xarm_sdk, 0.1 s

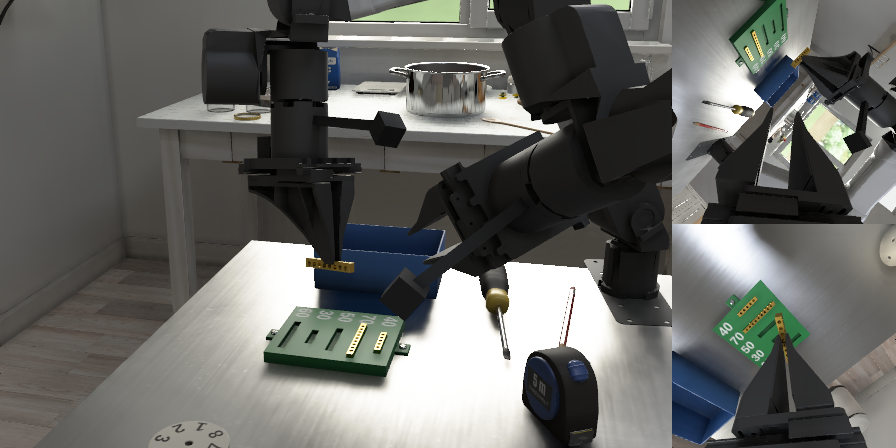R 399 -92 115, -3 24 -97, 62 77 17, 5. L 310 1 160, 38 -79 -49, 50 -27 82, 24. Camera 320 600 375, 10 -94 -32, -99 -11 0
right.set_servo_cartesian([399.0, -91.9, 114.8, 170.2, -9.7, 142.8])
right.set_gripper_position(60)
left.set_servo_cartesian([310.4, 1.3, 160.0, 120.6, 17.0, 35.3])
left.set_gripper_position(270)

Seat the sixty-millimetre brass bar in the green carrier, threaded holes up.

right.set_servo_cartesian([399.9, -92.2, 118.6, 167.3, -5.7, 159.4])
right.set_gripper_position(0)
left.set_servo_cartesian([308.0, 1.4, 160.7, 122.2, 23.6, 39.5])
left.set_gripper_position(266)
